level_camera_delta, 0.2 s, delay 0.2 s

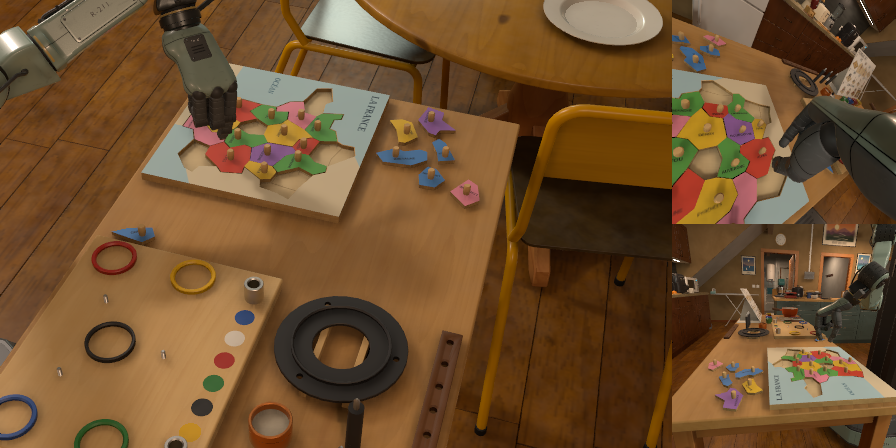R -157 931 1223, 1 100 0, 50 0 -87, 8, tips 19 37 148, 21 76 150, 8 52 90, -14 48 79. Base. Camera 1019, 3 68 73, 100 -4 0

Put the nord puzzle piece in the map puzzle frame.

R458507423500468500501t500499500i499499500m500500500r500500499 B500500500
